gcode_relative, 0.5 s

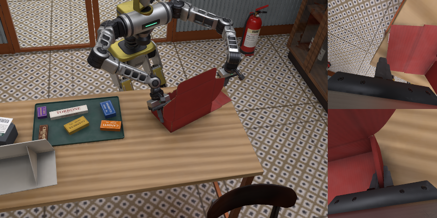R 534 -202 34, 47 0 -88, 0 -100 0, 9. L 514 235 54, -13 5 -99, -15 -99 -3, 0. Base. Camera 1503 -979 1377, -55 44 -71, 58 81 5

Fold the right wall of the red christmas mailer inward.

T1 G91 G1 X0.0 Y0.0 Z0.0 A0.0 B0.0 C0.0 S0.0
T2 G91 G1 X0.8 Y1.1 Z-2.9
